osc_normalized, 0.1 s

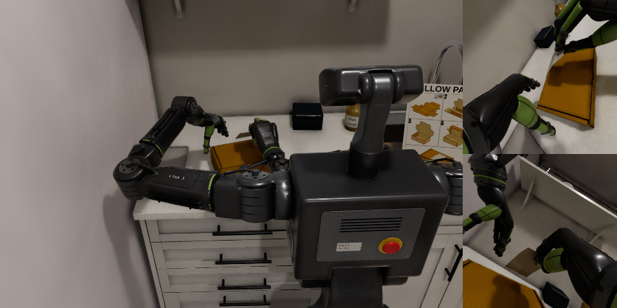R 501 206 1079, 88 23 -41, 39 10 91, 0, tips 15 40 124, 20 51 125, 4 52 125, -12 49 121, -27 49 109. L 516 334 1033, 7 -5 -100, -82 57 -9, 96, tips 15 10 123, 21 -102 125, 4 -105 125, -13 -105 122, -28 -102 104. Base. Camera -603 257 1744, 82 2 -56, 0 -100 -4

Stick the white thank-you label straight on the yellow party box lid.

[0.007, -0.001, -0.034, -0.001, 0.002, -0.014, 1.00, 0.000, 0.000, 0.000, 0.000, 0.000, 0.000, 0.000, 0.000, 0.000, 0.000, 0.000, 0.000, 0.000, 0.000, 0.000, 0.000, 0.000, 0.000, 0.000, 0.000, 0.000, -1.00, 0.000, 0.000, 0.000, 0.000, 0.000, 0.000, 0.000, 0.000, 0.000, 0.000, 0.000, 0.000, 0.000, 0.000, 0.000, 0.000, 0.000, 0.000]
